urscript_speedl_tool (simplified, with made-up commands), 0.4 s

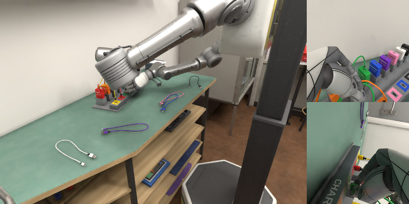R -183 495 1068, -86 46 21, -27 -7 -96, 0, tips 17 44 134, 17 60 135, 7 49 68, -11 47 60. L -227 396 1070, 39 82 43, 74 0 -67, 0, tips 19 -47 124, 19 -58 125, 7 -48 67, -11 -47 60. Base. Camera 1373, -2 48 88, 100 4 0

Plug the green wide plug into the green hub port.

right: speedl(in_tool([0.007, -0.002, 0.004, -0.02, 0.02, 0.02]), a=5)
right: rq_move(255)
right: set_thumb([0.007, 0.002, -0.005])
right: set_index([0.002, 0.001, 0.003])
right: set_middle([0.000, 0.000, 0.000])
right: set_ring([0.000, 0.000, 0.000])
left: speedl(in_tool([-0.001, 0.000, 0.006, 0.00, 0.00, 0.00]), a=5)
left: rq_move(255)
left: set_thumb([0.000, 0.000, 0.000])
left: set_index([0.000, 0.000, 0.000])
left: set_middle([0.000, 0.000, 0.000])
left: set_ring([0.000, 0.000, 0.000])
set_base([0.000, 0.000, 0.000])
